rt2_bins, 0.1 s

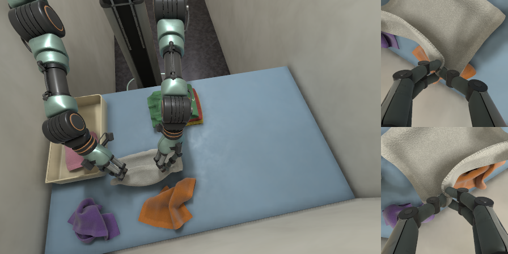R 740 -71 134, 43 24 -87, 31 87 39, 0, tips 0 -4 144, 12 9 146, -12 11 146. L 739 105 135, 39 -23 -89, -33 87 -37, 0, tips 0 -1 143, 12 -13 147, -12 -16 144. Base. Camera 882 153 760, -39 8 -92, 19 98 0

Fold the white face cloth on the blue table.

0 128 128 127 128 128 128 255 128 128 128 128 128 128 128 128 128 128 128 128 127 127 128 254 128 128 128 128 128 128 128 128 128 128 128 128
